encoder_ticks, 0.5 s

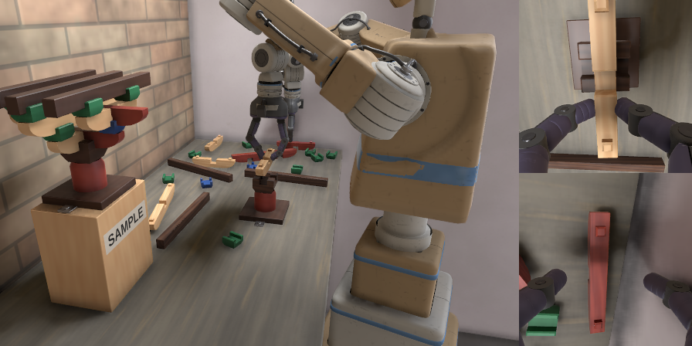R joints 113 33 -137 71 -65 16 -163, 491 -443 64, 7 -19 -98, 34 -92 20, 66, tips 0 -41 146, 0 41 147. L joints 124 -5 -108 96 -68 30 26, 344 42 151, -1 4 -100, 96 27 0, 12, tips 0 15 145, 0 -13 146. Torso joints 429. Base. Camera -89 902 487, 44 -82 -37, -88 -47 1
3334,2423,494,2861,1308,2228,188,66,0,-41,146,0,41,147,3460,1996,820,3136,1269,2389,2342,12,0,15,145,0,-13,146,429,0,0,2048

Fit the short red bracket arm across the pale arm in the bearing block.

3331,2423,494,2862,1313,2223,192,66,0,-41,146,0,41,147,3459,1999,819,3139,1269,2388,2342,0,0,-11,132,0,25,122,429,0,0,2048
